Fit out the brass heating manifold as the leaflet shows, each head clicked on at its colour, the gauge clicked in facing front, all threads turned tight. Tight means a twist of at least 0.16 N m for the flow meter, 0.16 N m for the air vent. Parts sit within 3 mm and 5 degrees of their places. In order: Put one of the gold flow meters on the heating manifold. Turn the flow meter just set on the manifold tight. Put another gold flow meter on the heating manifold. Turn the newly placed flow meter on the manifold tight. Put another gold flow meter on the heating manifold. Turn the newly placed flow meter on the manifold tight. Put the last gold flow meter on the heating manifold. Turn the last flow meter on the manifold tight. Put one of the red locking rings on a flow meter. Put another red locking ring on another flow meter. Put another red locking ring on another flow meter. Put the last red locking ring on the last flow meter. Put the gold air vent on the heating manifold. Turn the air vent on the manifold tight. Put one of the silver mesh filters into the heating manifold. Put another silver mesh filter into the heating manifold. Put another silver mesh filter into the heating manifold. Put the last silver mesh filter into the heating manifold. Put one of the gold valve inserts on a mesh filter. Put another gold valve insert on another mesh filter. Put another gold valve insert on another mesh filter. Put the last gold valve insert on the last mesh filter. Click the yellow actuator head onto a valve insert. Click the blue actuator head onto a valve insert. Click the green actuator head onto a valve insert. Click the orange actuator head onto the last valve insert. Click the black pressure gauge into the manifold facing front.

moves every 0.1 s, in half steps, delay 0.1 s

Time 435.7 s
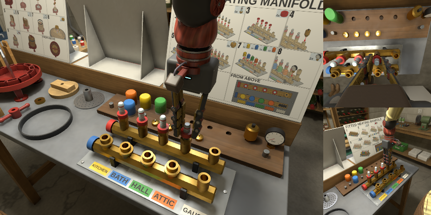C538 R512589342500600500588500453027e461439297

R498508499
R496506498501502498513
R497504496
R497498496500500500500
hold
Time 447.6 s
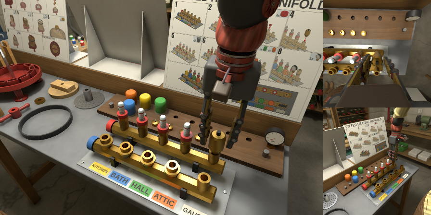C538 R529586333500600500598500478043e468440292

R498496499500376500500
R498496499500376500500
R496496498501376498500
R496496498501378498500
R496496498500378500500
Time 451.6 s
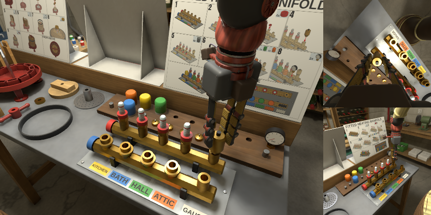C538 R529587333500600500401500483034e468440292

R497498496500582500509
R497498496500544500500
hold
hold
hold
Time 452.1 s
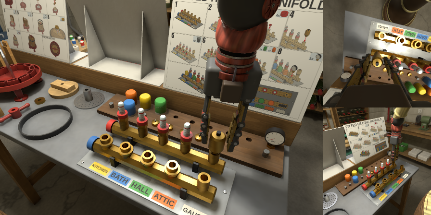C538 R529587332500600500403500523043e469440292

R497496501500492500500
R498496499500452500500
R498496499500408500500
R496496498501382498500
R496496498500376500500
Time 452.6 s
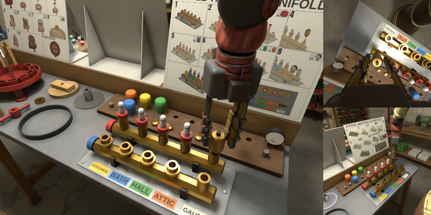C538 R529587333500600500405500470043e468440292

R496496498500376500500
R498496499500378500500
R499496497500378500500
R499496497500376500500
R499496497500376500500
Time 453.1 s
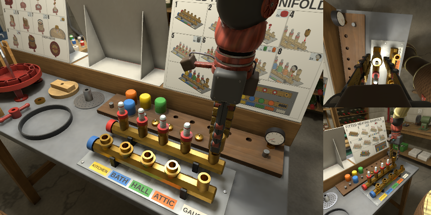C538 R529587333500600500483500401043e469440292

R496496498500378500500
R496496498500378500500
R498496499500376500500
R498496499500376500500
R498498499500378500500
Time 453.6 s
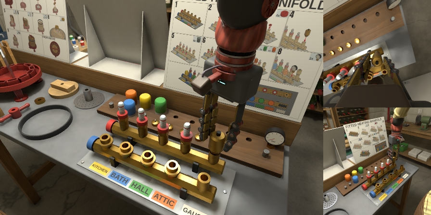C538 R529587333500600500580500439043e469440292

R498498499500378500500
R498496499500376500500
R498494499500376500500
R496496498501378498500
R496496498501378498500
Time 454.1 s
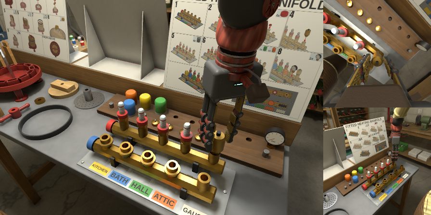C538 R529587333500600500591500542043e469440292

R496496498500376500500
R498496499500376500500
R498498499500378500479
R499498497500378500500
R496496498500384500500
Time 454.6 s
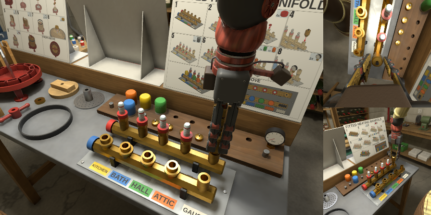C538 R529587333500600500504500600043e469440292

R496496498500424500500
hold
hold
hold
hold
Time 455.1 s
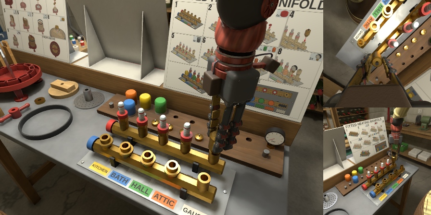C538 R528587333500600500471500596035e469440292

hold
R499496497500548500500
R499496497500596500500
R499496497500620500500
R499496497500622500500
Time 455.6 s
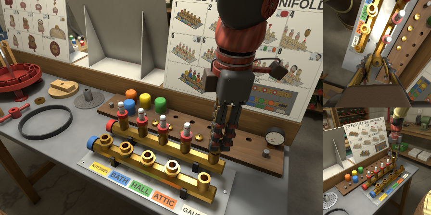C538 R528587333500600500524500597034e469440292

R499496497500622500500
R499496497500622500500
R497496496500622500500
R497496496500622500500
R497496496500624500500
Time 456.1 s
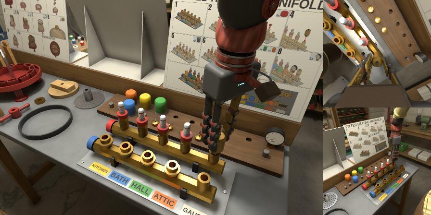C538 R529587333500600500597500526034e469440292

R497496496500624500500
R497496496500622500500
R497496496500622500500
R495496496500622500500
R495496496500622500500
